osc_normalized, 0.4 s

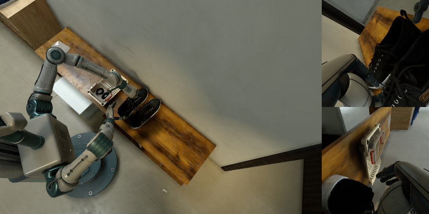R 438 140 517, 76 22 -61, -28 96 0, 93, tips 15 -10 122, 21 103 119, 4 105 123, -13 105 119, -28 102 98. L 573 201 527, 25 12 -96, -44 90 0, 1, tips 15 -33 122, 16 -62 122, 6 -36 87, -9 -31 78, -18 -32 70. Camera 466 -383 1849, 18 31 -94, 91 -42 4

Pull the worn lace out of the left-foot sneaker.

[0.019, -0.007, -0.029, 0.000, 0.000, 0.000, -1.00, 0.000, 0.000, 0.000, 0.000, 0.000, 0.000, 0.000, 0.000, 0.000, 0.000, 0.000, 0.000, 0.000, 0.000, 0.000, -0.008, -0.001, -0.016, 0.000, 0.000, 0.000, 0.98, 0.006, -0.004, 0.005, 0.004, -0.013, 0.005, 0.000, 0.000, 0.000, 0.000, 0.000, 0.000, 0.000, 0.000, 0.000]
